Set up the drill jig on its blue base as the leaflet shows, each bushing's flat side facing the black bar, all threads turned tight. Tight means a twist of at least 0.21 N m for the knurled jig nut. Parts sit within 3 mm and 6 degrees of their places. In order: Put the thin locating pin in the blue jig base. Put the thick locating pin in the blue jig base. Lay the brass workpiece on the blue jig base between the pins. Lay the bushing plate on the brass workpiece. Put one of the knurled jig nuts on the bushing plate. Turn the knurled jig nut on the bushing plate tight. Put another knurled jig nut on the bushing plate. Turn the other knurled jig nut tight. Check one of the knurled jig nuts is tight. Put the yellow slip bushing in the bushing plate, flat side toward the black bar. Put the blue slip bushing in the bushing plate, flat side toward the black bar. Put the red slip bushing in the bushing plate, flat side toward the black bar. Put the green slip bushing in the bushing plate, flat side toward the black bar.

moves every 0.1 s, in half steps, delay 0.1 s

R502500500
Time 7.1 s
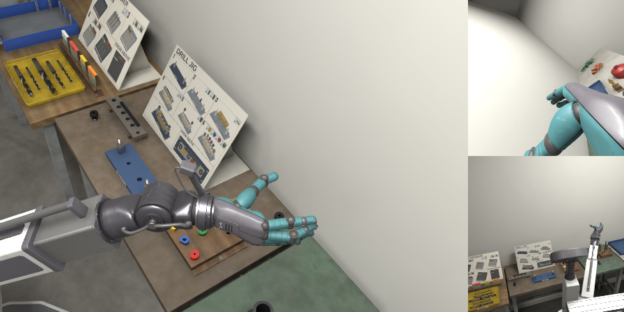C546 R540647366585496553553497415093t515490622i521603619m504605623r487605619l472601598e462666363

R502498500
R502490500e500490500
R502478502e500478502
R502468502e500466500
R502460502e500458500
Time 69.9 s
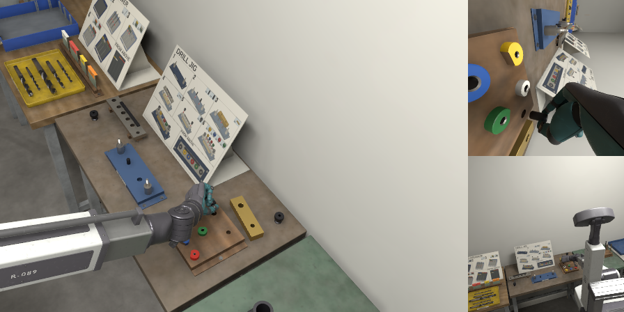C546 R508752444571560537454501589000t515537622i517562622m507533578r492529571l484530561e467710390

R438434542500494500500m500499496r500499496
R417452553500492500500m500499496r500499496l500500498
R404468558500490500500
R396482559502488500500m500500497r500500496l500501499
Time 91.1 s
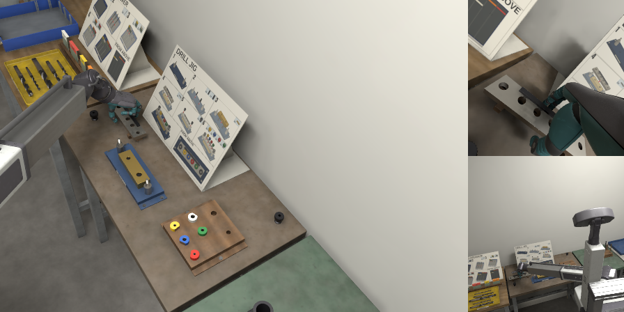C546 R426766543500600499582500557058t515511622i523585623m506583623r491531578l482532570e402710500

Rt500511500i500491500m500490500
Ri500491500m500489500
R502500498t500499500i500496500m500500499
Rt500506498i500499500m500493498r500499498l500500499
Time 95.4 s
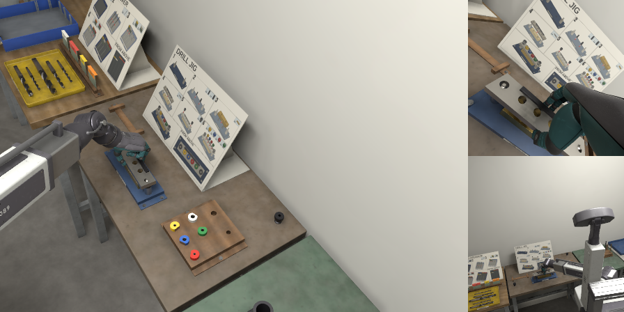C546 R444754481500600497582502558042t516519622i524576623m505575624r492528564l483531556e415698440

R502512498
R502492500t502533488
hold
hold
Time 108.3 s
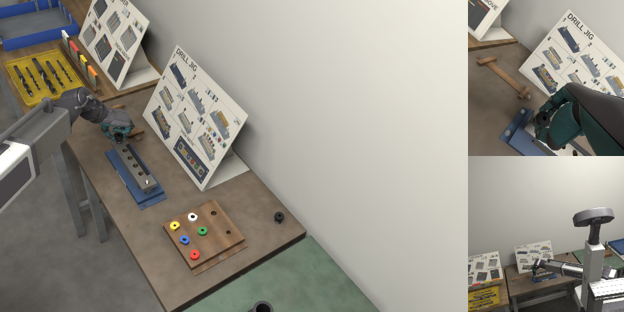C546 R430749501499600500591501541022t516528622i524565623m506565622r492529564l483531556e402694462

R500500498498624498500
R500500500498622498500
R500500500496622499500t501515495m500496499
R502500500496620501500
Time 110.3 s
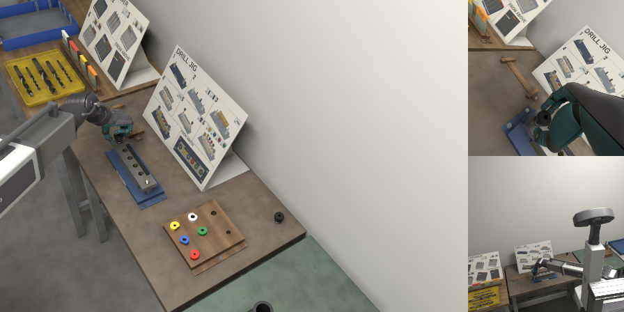C546 R429750501499600498545503589034t515523622i523573623m506571623r492530574l482532566e413694452

R506496501504392499500l500501502
R506496501502388502500r500501503
R504498501502384502500l500500504
R504498501502382502500
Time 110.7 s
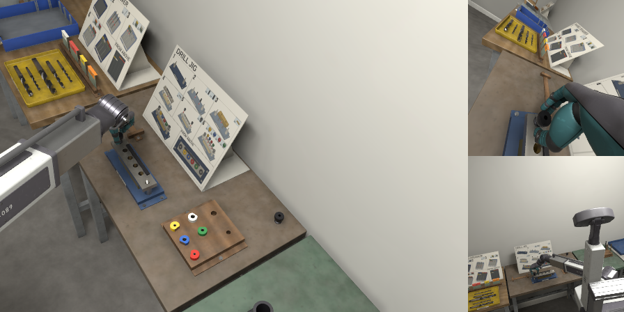C546 R429750501501600498468502595034t515523622i523572623m507572623r491531578l482532568e431694454

R504498501503382504500t500502500i500498500m500498500
R504498501503382504500t500505500i500495500m500495500
R504498501500384502500t500505500i500495500
R504498501500400502500t500505500i500494500m500495500
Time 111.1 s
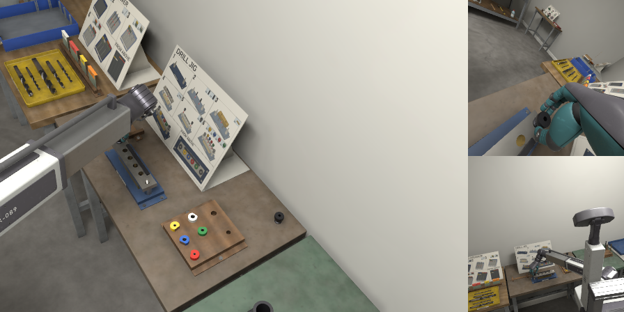C546 R429749501500600500409500541027t515526622i523568623m507568623r492532578l482532570e445695471

R504498501500426502500t500502500i500499500m500499500
R504500499500482500500t500508498i500497499m499497499r500499497l501500499
R502500500498540500500t501513495i499493498m499495497r500499496l501499496
R502500498498584500500t501514495i499492498m499494497r500499496l502499496
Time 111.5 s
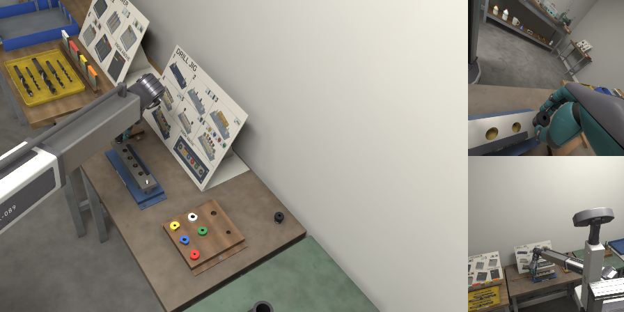C546 R430749502500600500403500524023t515528622i524567623m506566622r492531577l482532568e446695476

R502498498500606500500t502515495i499491498m500493497r500499496l502499496
R504498497502616500500m500494499r500499496l502500496
R504498497502616500500r500499496l501499496
R502498498502616498500r500499496l501499496
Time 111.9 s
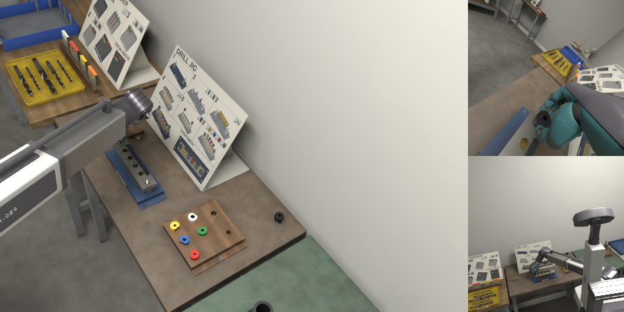C546 R430750501499600499449501586022t514529622i524566623m506566623r492530572l484531563e437695458

R502500498500616498500m500493498r500499496l500500497
R502498498502614498500t503514496r500499496l500500498
R502498498502610498500r500499496l500500498
R502498498502608498500r500499496l500500498
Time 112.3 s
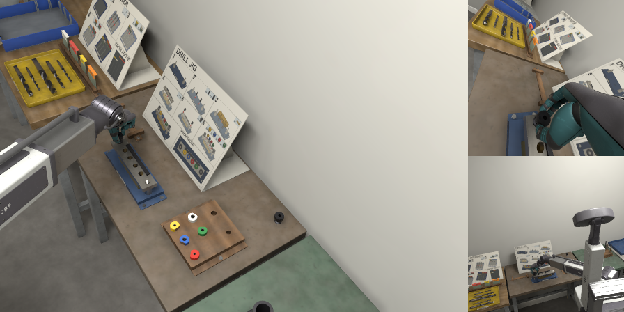C546 R430750501499600499526502597022t515529622i524567623m506566623r492528568l483530559e418694450

R500498500500608498500
R500500500499608496500
R502500500499614496500m500493497r500500497l500501499
R502498500499616496500
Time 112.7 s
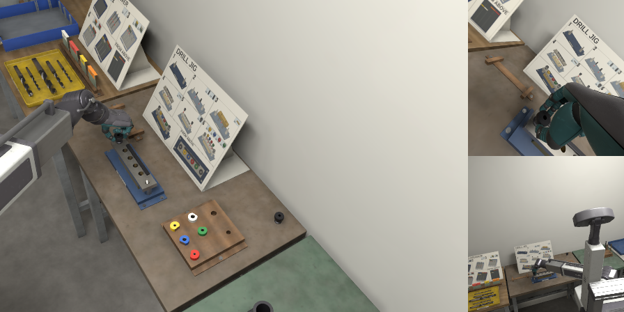C546 R429750501499600500586501551022t515529622i524567623m506566623r492528566l483530557e403694460

R502498500498618498500
R502498500498618498500
R502498500498618498500
R502498500498618500500
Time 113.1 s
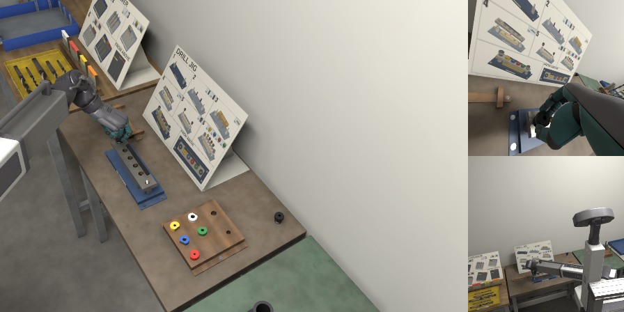C546 R429750501500600501595501470022t516529622i524566623m506566622r492528564l483531556e398695481

R502498500496618501500
R502498502496606501500
R504498501496590501500
R504498499498558500500
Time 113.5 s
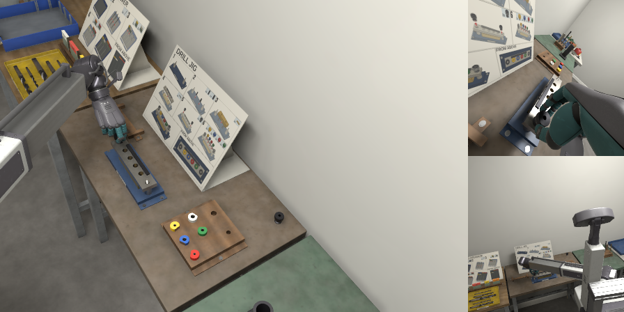C546 R429750501500600500550500413022t515529622i524566623m506565622r492528564l483531556e407695499

R504498499498528500500
hold
hold
R502498498500472502500t502510497i498494499m500496499r500501499
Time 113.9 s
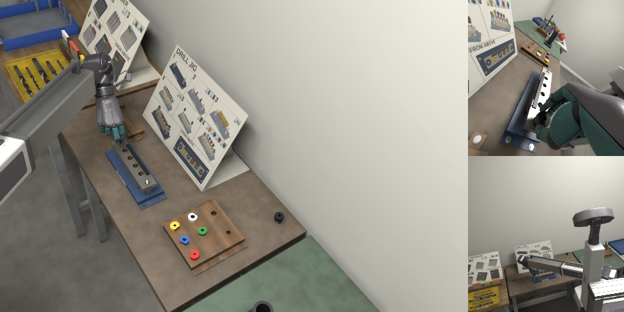C546 R429750501500600499539499408022t515528622i524566623m506565622r492528564l483531556e410695501

R502498498500440502500t501503500i500498500m500499500r500500499
R502498498500412500500t499500500i501500500m500501500r500499500
R504500499500394500500t499500500i501500500r500499500
R502500500500384500500t499500500i500501500m500501500
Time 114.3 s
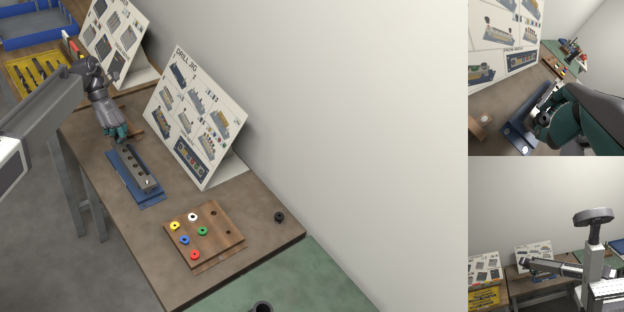C546 R430750501499600499582500442025t516527623i525567623m506567622r492527564l483531556e401695490

R502498498502382500500t499499500i500502500m500501500
R502498498502382500500t499497499i500504500m500504500
R504500497502382500500m500504500
R504500497502382500500i499501500r500501502l500500502
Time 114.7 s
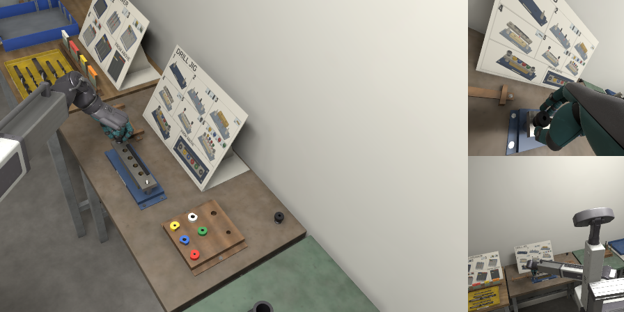C546 R430750501499600498597501522031t515524622i525570623m506570623r492527564l483531556e399694468

R502500498502384502500i499501500r499501505l500499505
R502498500504388501500r499503510l500500506
R504498499504390501500r499502508l500501509
R506498499504392501500i500501500r500502506l500501506
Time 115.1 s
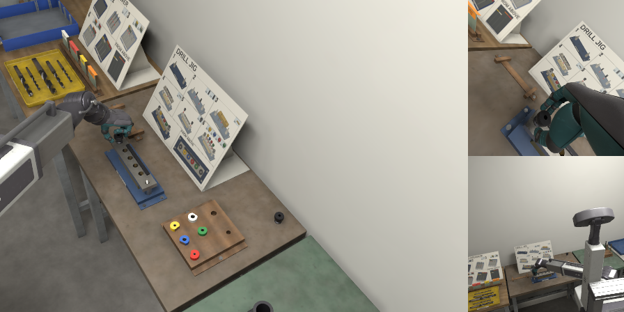C546 R429750501501600498543502590033t515523622i524571623m506571623r491530574l483531565e411694452

R506498501502394502500m500501500r500501504l499501507
R506498501502390502500l500501502
R504498501501386504500l500501502
R504498501501382504500l500501502
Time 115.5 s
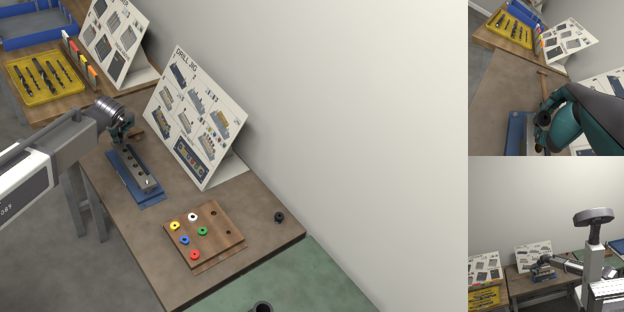C546 R430750501501600498476502597034t515523622i524572623m506572623r492531577l482532568e429694453

R502498502501384504500i500499500
R502498502501382504500t500503500i500496500m500497500l500500502
R502498502501384504500t500504500i500495500m500496500
R504498501499394504500i500495500m500496500
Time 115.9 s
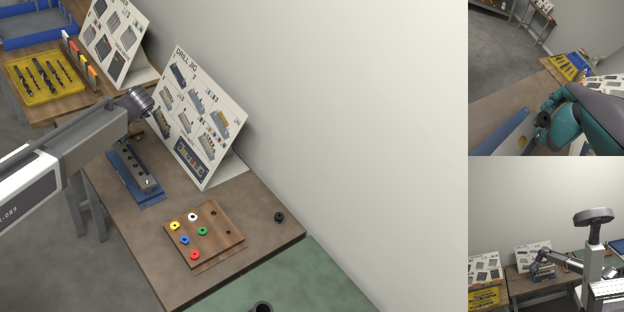C546 R430750501501600500412501548029t515526622i524569623m506570623r492531578l482532570e444695469

R502498500499410504500t500504500i500495500m500496500
R502498500498458502500i500499500m500496500
R502498500498518502500t499500500i499498500m500501500
R502500500498570500500t500506498i499495499m500498499r500500498l501500499
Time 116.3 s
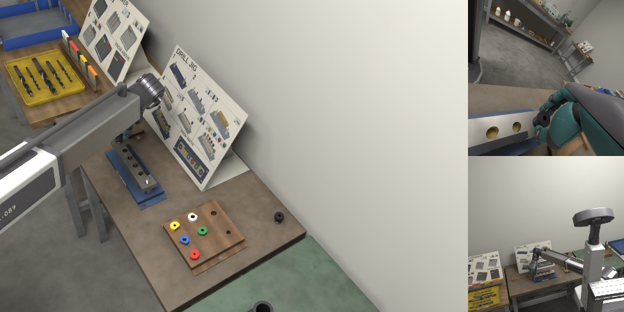C546 R430750501500600500402500519025t515527622i524567623m506567623r492531578l482532570e447695477

R502500498500598500500t501512496i499492498m500495498r500499496l501499496
R504500497500614500500t502514496i499491498m500493498l502499496
R504498497500618500500r500499496l502499496
R502498498502616500500t503514496i498490498m500494498r500499496l502500496
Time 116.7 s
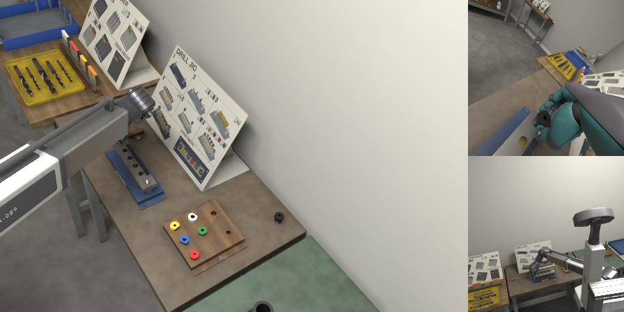C546 R430750501500600498441501581022t514529621i524566623m507566622r492530574l483531566e438695460

R502500498502618498500r500499496l501499496
R502498498502614498500m499493498r500499496l501499496
R502498498502610498500t503513496r500499496l500499497
R502498498502608498500r500499496l500500498
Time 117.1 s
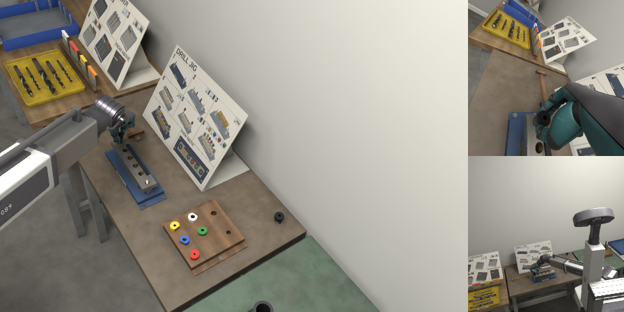C546 R430750501499600499519501598022t515529621i524566623m506566623r492529570l484530560e420694450

R502500500500606498500r500499496l500501498
R502500500500608498500
R502498500500612498500r500500496l500501498
R502498500500616498500
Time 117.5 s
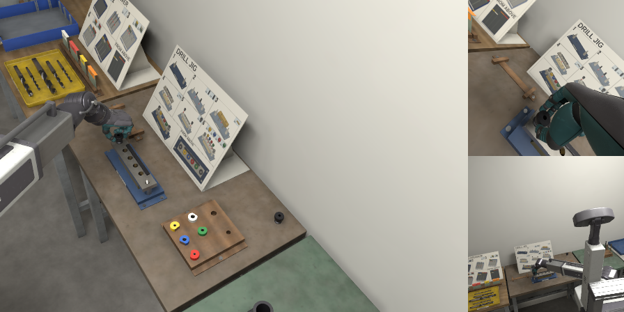C546 R430750501499600499581502558022t515529621i524566623m506566623r492528567l483531558e404694458

R502498500498620498500
R502498500498620498500
R502500500498620498500m500495498r500501498
R502500500496618499500
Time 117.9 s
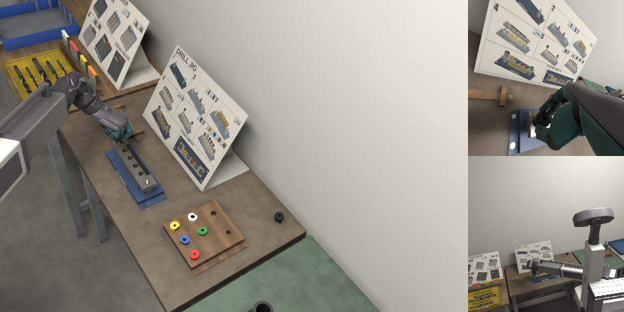C546 R429750501499600501598501478022t515528622i524566623m506565622r492528565l483531557e398695478

R502498500496618501500
R502498500496612501500
R502498500496598501500
R502498500496566501500t501509497i499494499m500497499
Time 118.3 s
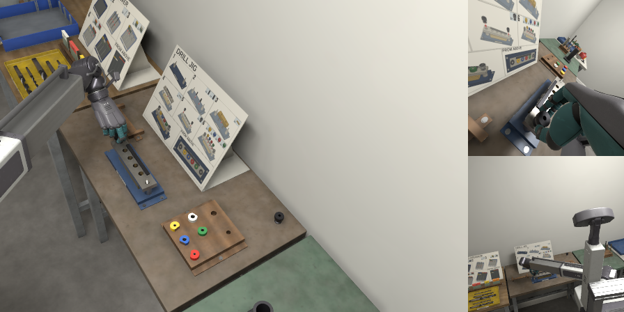C546 R429750501500600500548500413022t515528622i524566623m506565622r492529564l483531556e407695498

R502498500498504500500t500502500i500499500m500499500r500500499
R502498498500450502500t501500500i500501500m500501500r500500501
R502498498500410502500t500499500r499500500
R504500497500392500500i500501500m500501500r500500499
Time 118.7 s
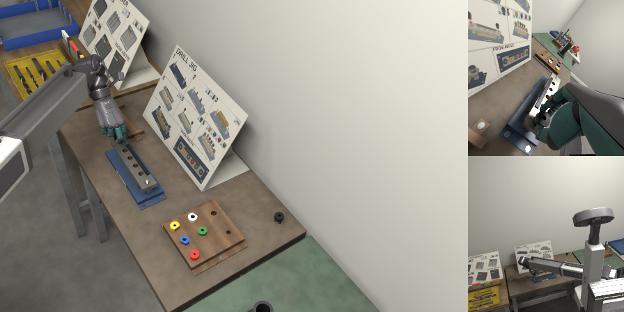C546 R429750501499600500571501430026t516526622i524567623m506567623r492529565l483531557e403695493

R502500498500382498500t499499500m500501500r500500499
R502498500500382500500t500497500i500503500m500504500
R502498500502380500500t500496500i500504500
R504500497502382500500t500498500r500500501
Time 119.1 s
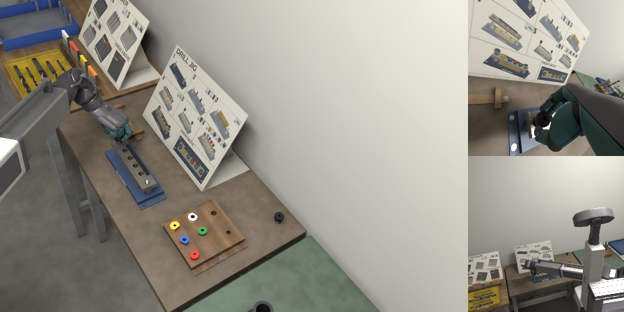C546 R430750501499600498600501505031t515524622i524570623m506570623r492529565l483531557e398695472

R502500498502382500500i500503500r500500503l500500502
R502500500502384502500i499501500m500501500r499502509l500500509
R504498499504388501500l500499508
R506498499504390501500r499501506l499501508
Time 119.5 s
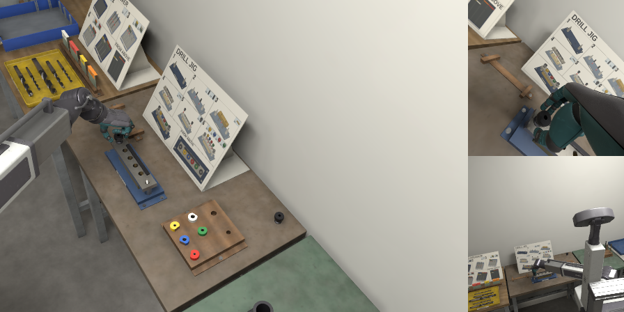C546 R429750501500600498563502577034t515523622i524572623m506571623r492530573l483531563e408694454

R506498499502394502500r500501504
R506498501502394502500m501501500r500501503l500502505
R504498501502390502500r500501503
R502498502502384502500
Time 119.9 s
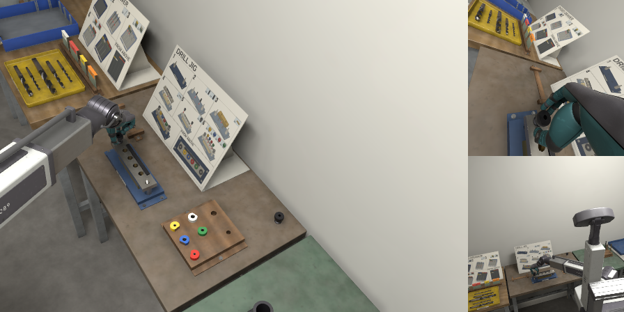C546 R430750501501600498493502600034t515523622i523572623m506572623r492531577l482532569e425694452

R502498502503382504500l500500502
R504498501501382504500t500501500i500495499
R504498501501382504500t500505500i500492499m500496500
R502500502501382504500i500493500
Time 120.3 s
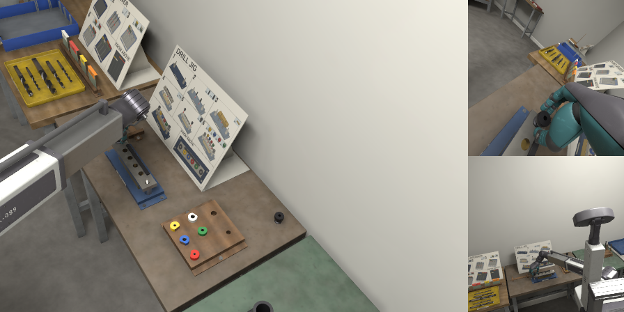C546 R430750501501600500421501561030t515525622i523568623m507571623r491532579l482532570e442695465

R502500502498398502500t500505500m500496500
R504498499498414502500t499499500i500502500m500496500
R504498499498446502500t499499500m500496501
Rt499504499i500494499m499500500r500500499
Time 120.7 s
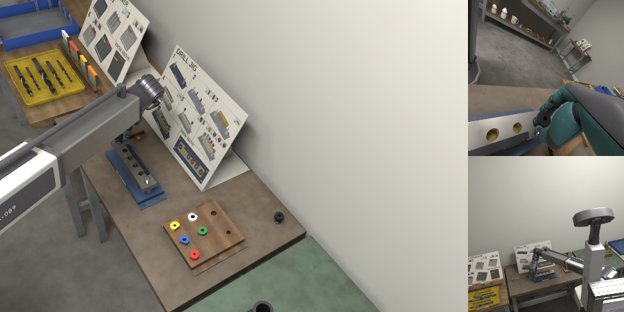C546 R430750501500600500400500507027t515526622i524568624m507567623r491532579l482532571e447695481

R502498500t501510497i499490498m499497498r500499497l501500498
Rt501513496i499489498m500496497r500499496l501499496
Rt501511497i499491498m500496498r500499496l502499496
R502498500500522500500r500499496l502499496
R502498500500552500500r500499496l502500496
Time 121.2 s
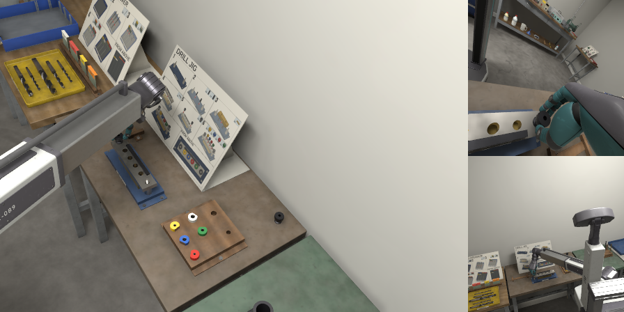C546 R430750502500600500400500506023t515528622i524566623m506566622r492531575l483531566e447695480

R502498498500582500500r500499496l501499496
R502498498500604500500t502511497r500499496l501499496
R504498497502614500500t502513496i498491498m500496499r500499496l500499497
R504500497502616500500t503514496i498490498m500495499r500499496l500500498
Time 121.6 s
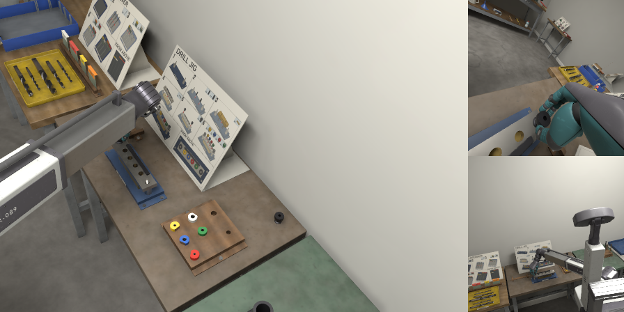C546 R430750501500600499422501563023t514528622i525566623m506566622r492529571l484530561e441695463

R502500498502618498500t503515496i498489498r500499496l500501498
R502498498500618498500r500499496
R502498498502610498500r500500496l500501498
R502500498502604498500
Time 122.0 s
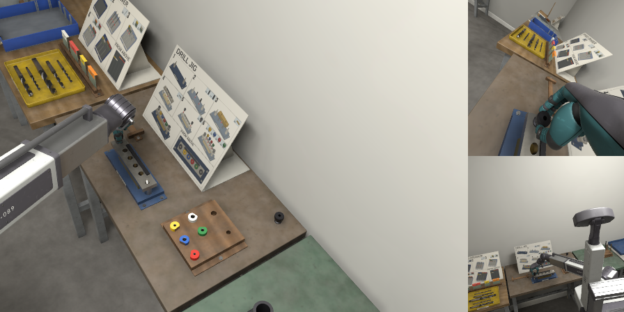C546 R430750501499600498503502600022t514529622i525565623m506566622r492528566l483531558e424694451

R502500498502604498500
R502500498500604498500t503514495r500500497
R502500498500606498500
R502500500498612498500
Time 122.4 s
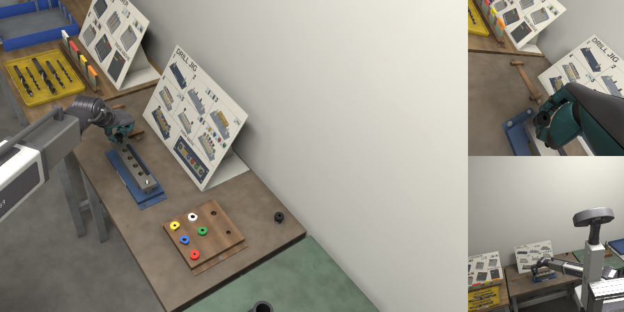C546 R430750501499600499563501578022t515529622i525566623m506566623r492528565l483531556e407694455

R502500500497616496500
R502498500497618496500
R502498498498618498500
R502500498498616498500
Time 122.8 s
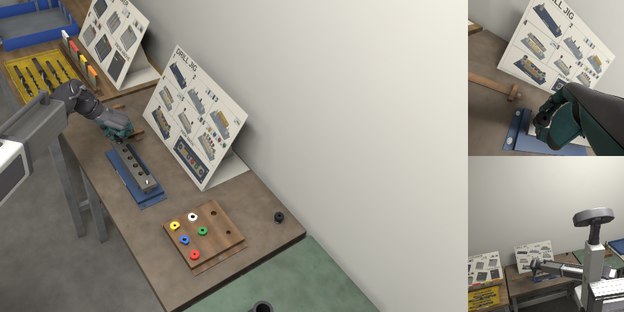C546 R430750501499600500600501507022t515528622i525565623m506566622r492528564l483531556e398695473

R502500500496618499500
R502500500496620501500
R502498500498610500500
R502498500498592500500
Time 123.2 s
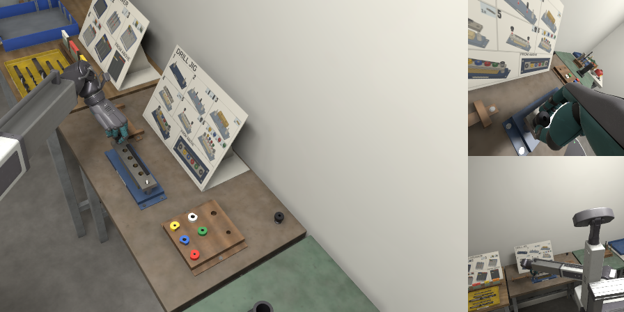C546 R430750501500600501572500430022t515528622i525565623m506565622r492528564l483531556e404695495

R502498500496558503500t502510497i498494499m500498499r500500499
R502498500498498502500t500502500i500499500m500499500r500500499
R502498498500444502500t500499500i500501500m500501500r499500500
R502500498500408500500r499500500
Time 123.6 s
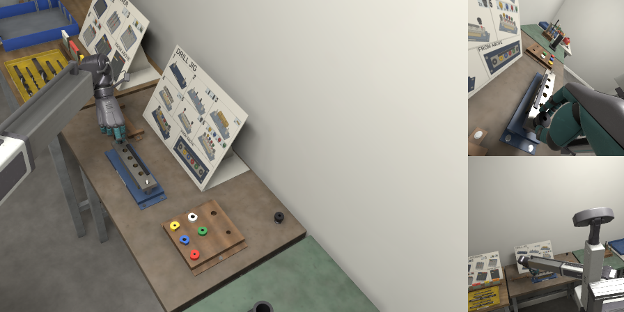C546 R429750501499600500554500416024t515527622i525566623m506566623r492528564l483531556e406695497

R502500500500390500500t500499500i500501500m500501500r500500499
R502498500500382500500t500499500m500502500r501500500
R502498498502382500500t500496500i500505500m500504500
R502500498502380500500i499507500m500505500r499501505l500500502
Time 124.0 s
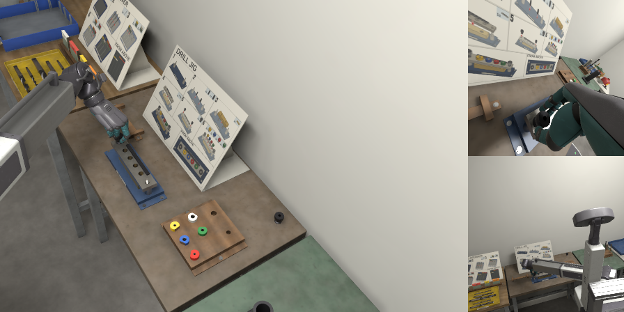C546 R430750501499600499597501476027t515525622i525567624m506568623r493528565l483531556e398695477

R504500497502382500500t500498500i499505499m500503500r499501506l499500509
R504498497502380500500i499501499r499500506l499500506
R504498497504382499500r500502507l500501508
R502498500504386499500r500502506l500501505
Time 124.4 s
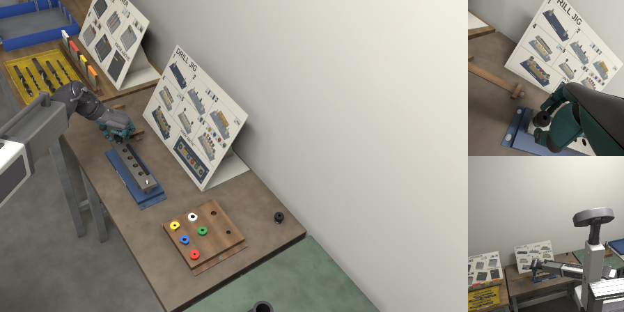C546 R429750501499600498583502556035t515522622i524572623m506572623r492529572l482531563e405694457

R504498499504390499500l500502504
R506498499502394502500r499501503l500501502
R506498499502396502500l500500503
R504498501502392502500l500500503
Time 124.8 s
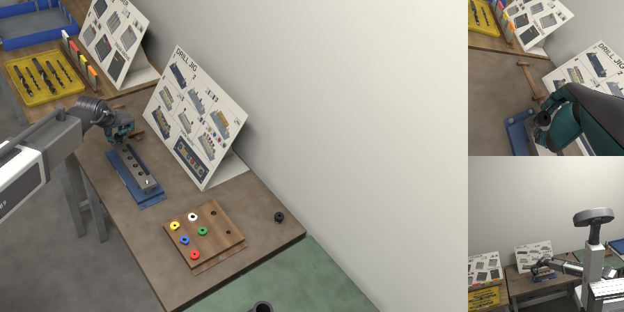C546 R429750501500600498521502598035t515522622i524572623m506572623r491531577l482532568e421694451

R504498501502388502500l500500502
R504498501503384504500
R504498501503382504500t500501500
R504498501502380502500t500505500i500496500m500496500
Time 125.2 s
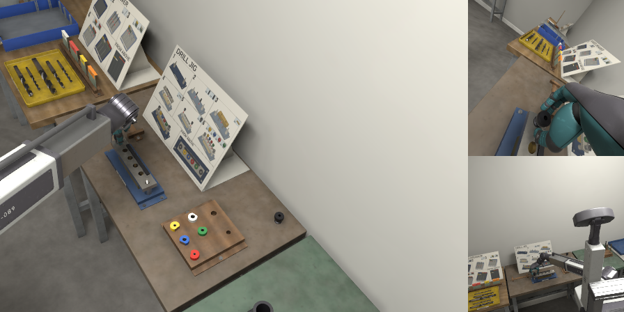C546 R430750501501600499445501584034t515523622i524572623m506572623r491531579l482532570e439695460

R502498502500382502500t500505500
R504500499498396502500t500505500i500496500m500496500
R504500499498418502500t500499500i500496500m500496500
R502498500500470502500t500499500i500496500m500498500
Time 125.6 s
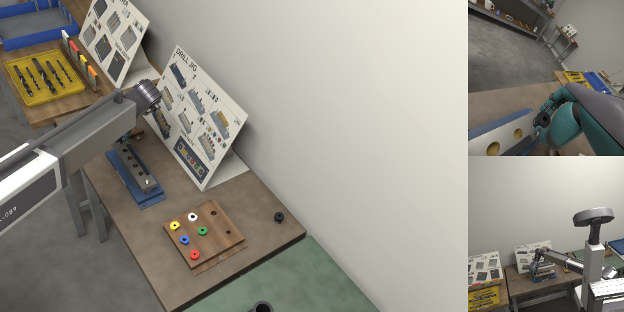C546 R430750501500600500402500521026t515527622i524568623m506568623r491531579l482532570e447695478

R502498500500530500500t500503499i500499500m500499500
R504500497498576500500t501510497i499497499m500497498r501499497l501500499
R504500499500602500500t501515496i499495499m500494498r501499496l501499496
R504500499500614500500t502515495i499493498m500493497l502499496
